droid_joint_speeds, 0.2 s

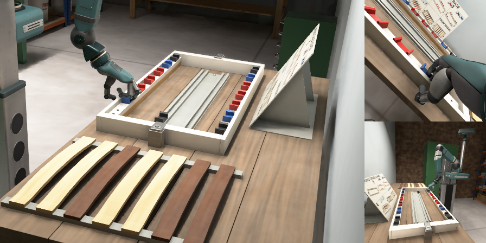R joints 83 50 140 -50 1, 122 -370 29, 1 -3 -100, 12 -99 3, 20, tips 17 22 106, 18 70 103, 7 43 74. Torso joints 717. Base. Camera -1312 -934 649, 89 22 -40, 27 -96 7

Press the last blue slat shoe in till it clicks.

[0.00, 0.00, 0.00, 0.00, 0.00, 0.76, 0.000, 0.000, 0.000, -0.005, 0.008, 0.014, -0.005, 0.005, -0.002, -0.001, 0.000, 0.000, 0.00]
